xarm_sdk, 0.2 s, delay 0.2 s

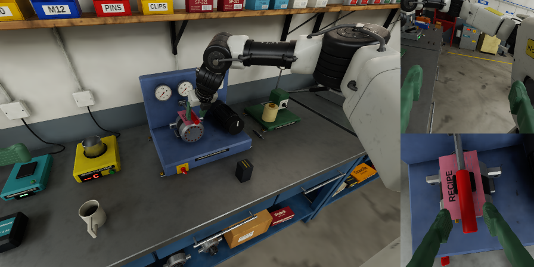R 751 -280 172, 52 0 -85, 0 -100 0, 45. L 377 158 390, -17 -98 -8, -98 16 8, 124. Camera 141 -35 589, 72 -31 -62, -40 -92 0
right.set_servo_cartesian([751.3, -279.9, 171.7, -179.8, -31.6, -0.1])
right.set_gripper_position(312)
left.set_servo_cartesian([377.4, 158.0, 390.4, 137.6, -83.4, -57.2])
left.set_gripper_position(850)

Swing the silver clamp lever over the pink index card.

right.set_servo_cartesian([680.4, -280.0, 230.5, -180.1, -24.8, 0.1])
right.set_gripper_position(532)
left.set_servo_cartesian([377.1, 158.1, 390.4, 137.8, -83.4, -57.4])
